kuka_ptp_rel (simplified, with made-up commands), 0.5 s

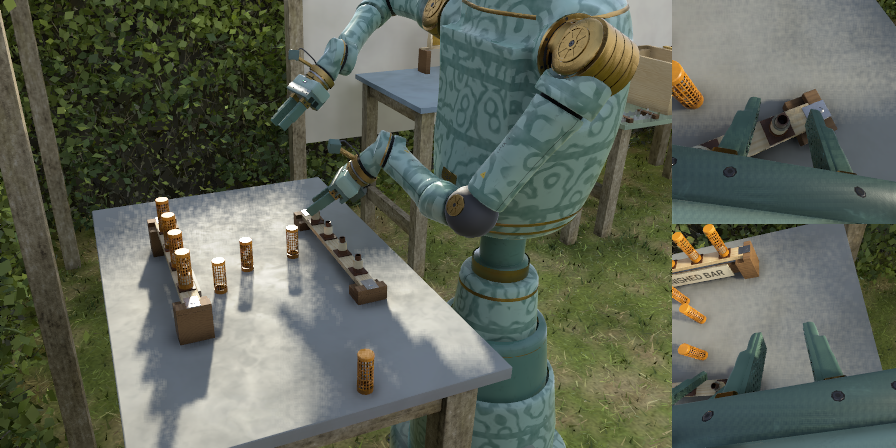R joints 34 95 -57 138 35 -44 -98, 410 -349 220, 75 13 -65, 16 -99 -1, 38. L joints 33 -5 -81 90 12 -83 -98, 376 -182 74, 65 -38 -65, -50 -87 0, 46. Torso joints 434. Base. Camera 740 1080 661, -28 -86 -44, -95 31 0

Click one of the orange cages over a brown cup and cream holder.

R: PTP_REL {A1 0.01, A2 -0.14, A3 0.06, A4 -0.01, A5 0.13, A6 -0.19, A7 -0.06}
L: PTP_REL {A1 2.57, A2 3.33, A3 3.92, A4 6.76, A5 7.74, A6 -3.40, A7 -4.69}
